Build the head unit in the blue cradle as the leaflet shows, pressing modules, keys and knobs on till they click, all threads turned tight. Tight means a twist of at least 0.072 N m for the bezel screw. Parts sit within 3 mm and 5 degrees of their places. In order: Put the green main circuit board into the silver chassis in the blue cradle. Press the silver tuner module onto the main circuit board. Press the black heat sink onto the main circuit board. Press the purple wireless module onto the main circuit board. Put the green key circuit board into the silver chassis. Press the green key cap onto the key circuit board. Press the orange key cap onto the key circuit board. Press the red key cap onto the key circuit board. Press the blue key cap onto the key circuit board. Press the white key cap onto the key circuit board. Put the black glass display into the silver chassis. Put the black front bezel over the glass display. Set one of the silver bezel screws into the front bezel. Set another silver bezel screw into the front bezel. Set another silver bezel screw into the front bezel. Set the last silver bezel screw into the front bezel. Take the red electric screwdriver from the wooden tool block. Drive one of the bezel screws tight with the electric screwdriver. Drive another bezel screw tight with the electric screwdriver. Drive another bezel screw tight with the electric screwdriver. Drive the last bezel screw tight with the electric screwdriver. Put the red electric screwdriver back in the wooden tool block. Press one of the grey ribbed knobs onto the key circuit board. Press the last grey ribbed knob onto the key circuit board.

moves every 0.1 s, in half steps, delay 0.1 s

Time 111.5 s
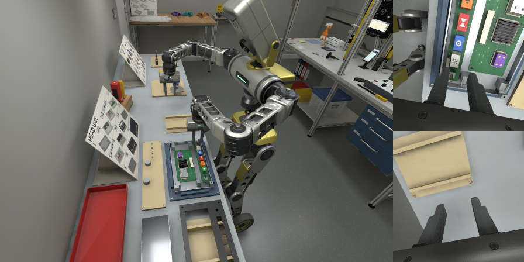C540 R470657518500600500401500486040e500611581 L509674439499600500401499486028e538610372

B527499445
B524499450
R502500500 L500500500 B517499464
B508500483
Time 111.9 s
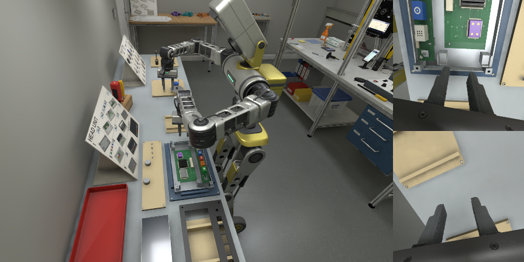C540 R466657533500600500400500502040e507611590 L492674448500600500400500502028e511610378

R501500498 Le499492502
L503500497
hold
hold
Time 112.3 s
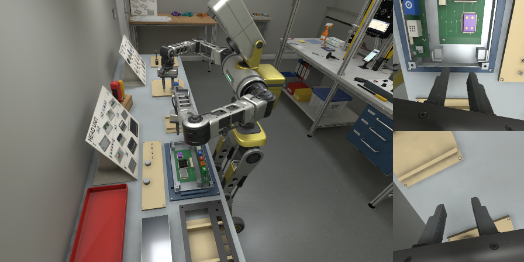C540 R466657534500600500400500503040e508611592 L491674449500600500400500503028e506609380

hold
hold
L500480492500500500540
L496460478500500500540
L494454452500500500540
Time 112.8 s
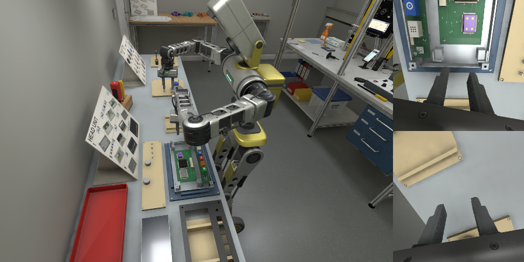C540 R466657534500600500400500503040e508611592 L491673449500600500400500503043e506608379

L492458428500500500540
L490470412500498500527
L490480405500496500500
L489488402500492500500
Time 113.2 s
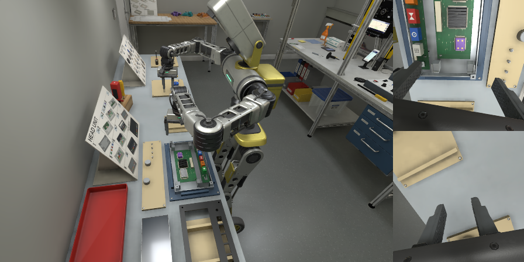C540 R466657534500600500400500503040e508611592 L489663431500600500400500502110e520604364

L489492400500492500500e571496449
L488496398500494500500e570492457
L488500396498494500500
L487500394498494499500
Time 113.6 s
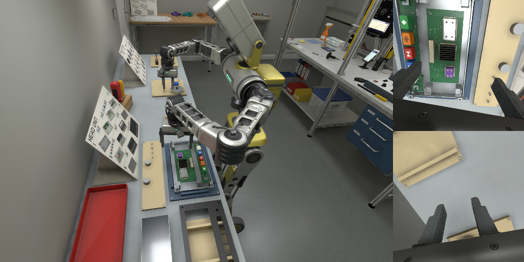C540 R466657534500600500400500503040e508611592 L487662412500600501400500498110e532603355

L488500396500494498500
L488500396500494500500
L488500396
L488500396498496500500
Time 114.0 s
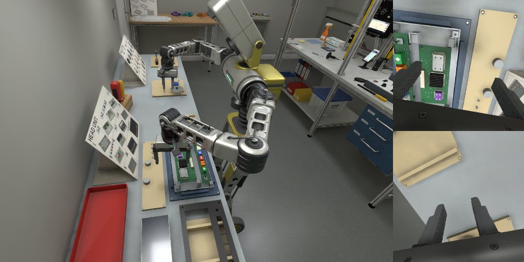C540 R466657534500600500400500503040e508611592 L484662388500600501400500493110e545604350

L487500394498494500500
L487500394498494500500
L488500396500494500500e510494499
L488500396500494500500
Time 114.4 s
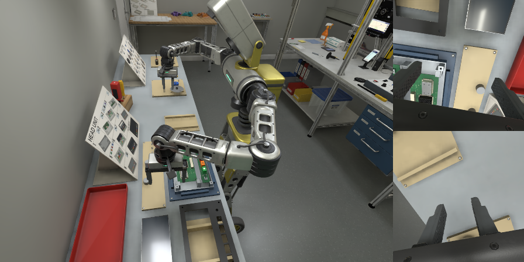C540 R466657534500600500400500503040e508611592 L481662362501600500401501489110e552604348

L488500396499496502500
L488502396498496500500
L488500396498494500500
L487502400498494500500
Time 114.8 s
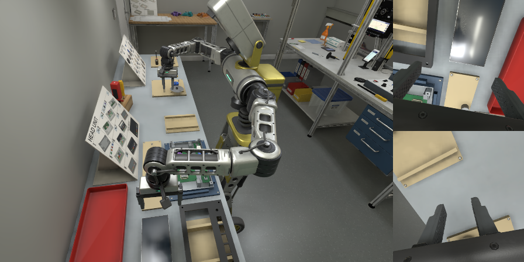C540 R466657534500600500400500503040e508611592 L479662341500600501401500486110e550605348

L487506408498494500500
L490514430
L493518458
L495512481
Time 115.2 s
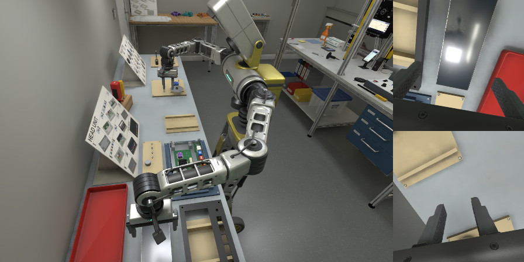C540 R466657534500600500400500503040e508611592 L477663321500600501402501482110e543606351

hold
hold
hold
hold
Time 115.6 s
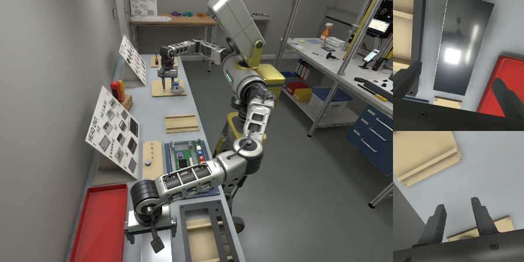C540 R466657534500600500400500503040e508611592 L476665319500600500402500482110e541606351

L498524500
L499550502e494512501
L499576502e495520505
L500590500e487530507
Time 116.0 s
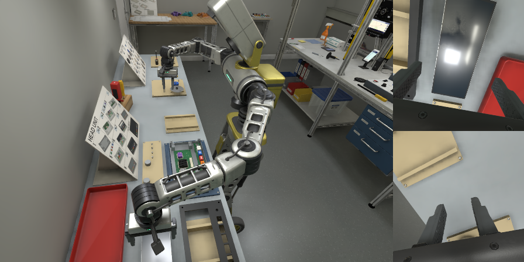C540 R466657534500600500400500503040e508610592 L476670319500600500402500482110e540608351

L500590500
L500576502
L500560502
L500544500
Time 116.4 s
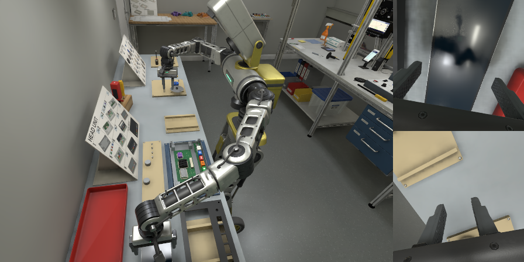C540 R466657534500600500400500503040e508611592 L476691320500600500402500482110e536617354

L500522500
L500506500
hold
hold
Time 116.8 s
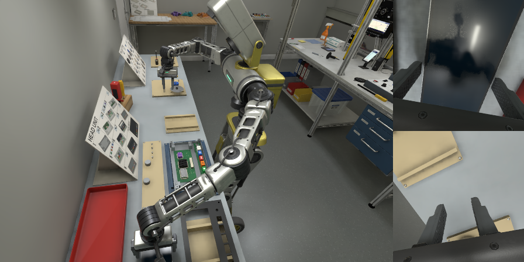C540 R466657534500600500400500503040e508611592 L476695320500600500402500482110e535618355

hold
L500500500500500500460
L500500500500500500460
L500500500500500500460
L500500500500500502490
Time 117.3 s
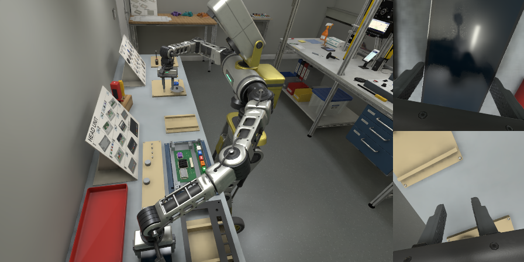C540 R466657534500600500400500503040e508611592 L476695319500600500402500482099e535618355

L500496500500500502490
L500478502500500500490
L500456506
L503442528
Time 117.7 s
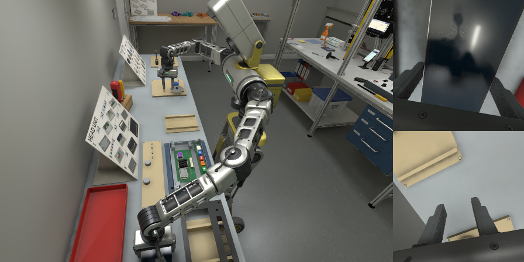C540 R466657534500600500400500503040e508611592 L476694320500600500402500482099e536617354

L511438553
L516448572
L518462584502500500500
L518474593e536482489
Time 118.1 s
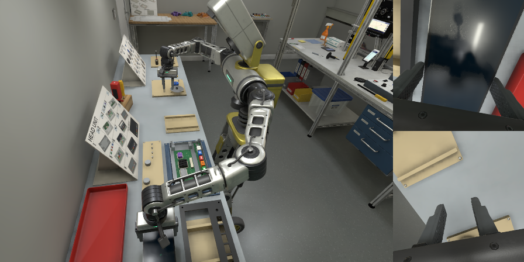C540 R466657534500600500400500503040e508611592 L479681332500600499402499482100e549610349

L519478596e529486493
L521482598e523492494
L522486600e515492496
L522490602
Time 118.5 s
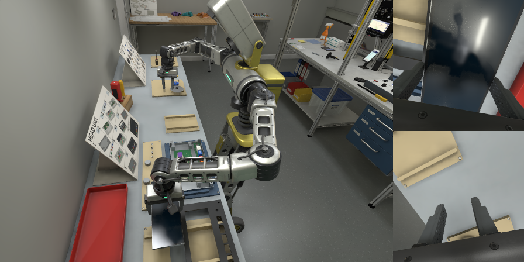C540 R466657534500600500400500503040e508611592 L482677351500600500402500482100e553608348

L521490604
L520492602
L520492602
L520492602
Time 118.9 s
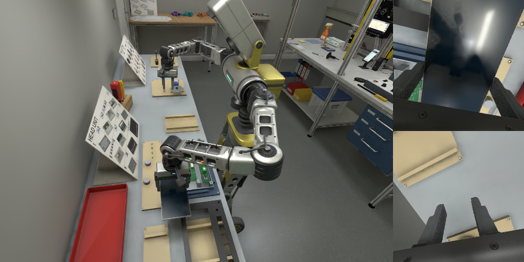C540 R466657534500600500400500503040e508611592 L487675373500600500402500482100e554608347

L520494602
L520498600
L521502596e452500514
L519510590e449502517
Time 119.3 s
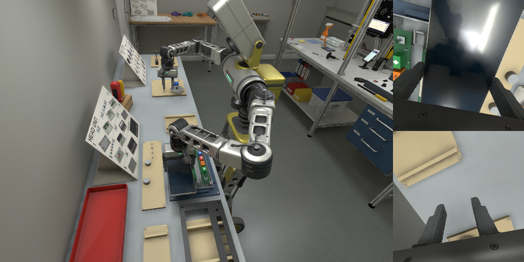C540 R466657534500600500400500503040e508611592 L492674395500600500402500482100e546608349

L517518582e446508522
L514530569
L511540551
L507542527
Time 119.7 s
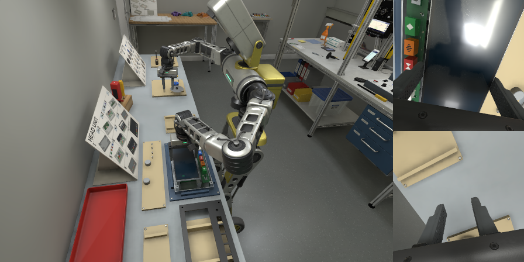C540 R466657534500600500400500503040e508611592 L495678413500600500402500482100e534610354

L502536508
L500520500
hold
hold
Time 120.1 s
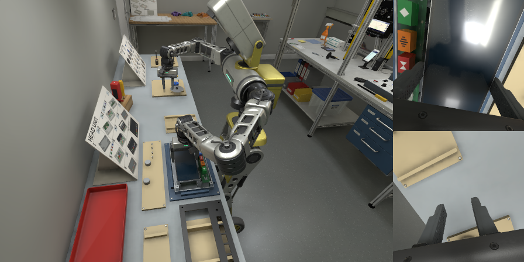C540 R466657534500600500400500503040e508611592 L496686417500600500402500482100e531614356

hold
hold
L500506502
L499516502
L500518502
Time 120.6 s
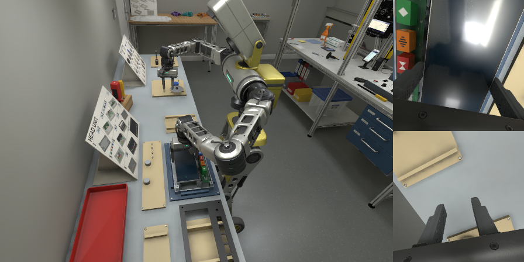C540 R466657534500600500400500503040e508611592 L496687417500600500402500482100e531615356

L500514500
L500508500
hold
hold
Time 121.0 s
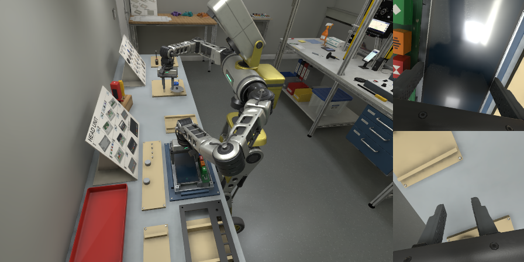C540 R466657534500600500400500503040e508611592 L496690417500600500402500482100e531616357

L500502500500500500510
L500502500500500500507
hold
hold
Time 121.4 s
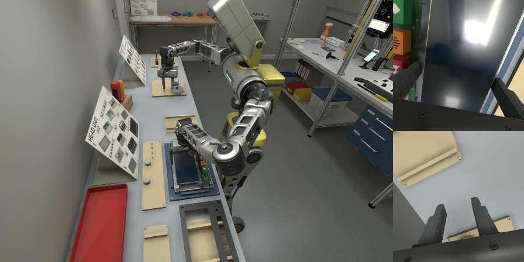C540 R466657534500600500400500503040e508611592 L496690417500600500402500482107e531616357

L500492500
L500478500
L500462500
L500448500
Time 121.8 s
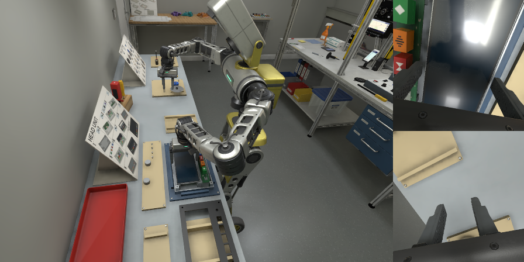C540 R466657534500600500400500503040e508611592 L496687417500600500402500482107e531615357

L500448500
L500460500
L500476500
hold
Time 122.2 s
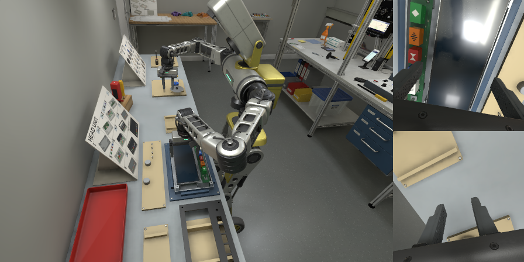C540 R466657534500600500400500503040e508611592 L496677417500600500402500482107e532611356

hold
hold
B500500505
B500500519
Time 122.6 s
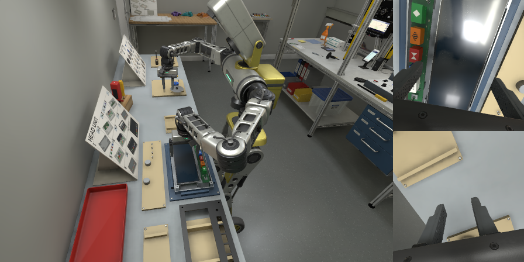C540 R466657534500600500400500503040e508611592 L496677417500600500402500482107e532611356

L502500500 B500500536
R499500496 L501500498 B500500550
L501500498 B500500554
B500500550
